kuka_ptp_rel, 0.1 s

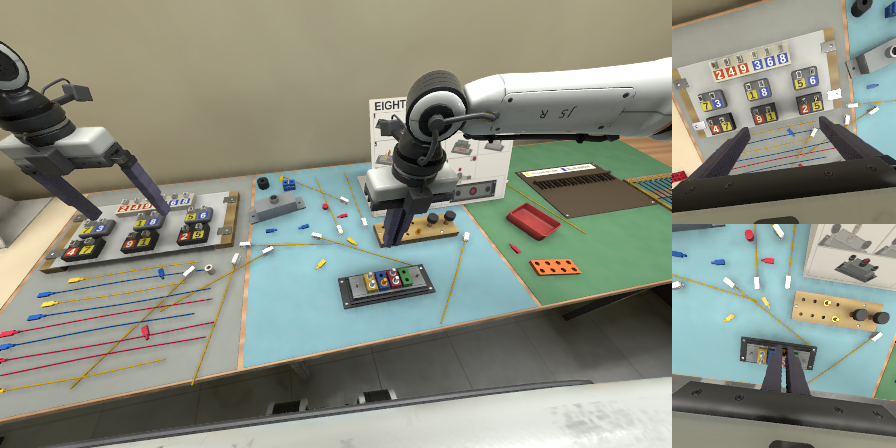R joints 106 40 -103 114 -81 83 67, 406 -148 116, 1 0 -100, 8 -100 1, 7. L joints 120 54 -124 82 108 -84 22, 510 390 147, 0 0 -100, 0 -100 0, 128. Torso joints 282. Base. Head -6 50. Camera 147 -8 485, 64 -6 -76, -10 -100 0

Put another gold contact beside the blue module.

R: PTP_REL {A1 -1.00, A2 -0.46, A3 -0.66, A4 2.06, A5 -1.58, A6 -1.19, A7 2.57}
R: GRIP(0.2)
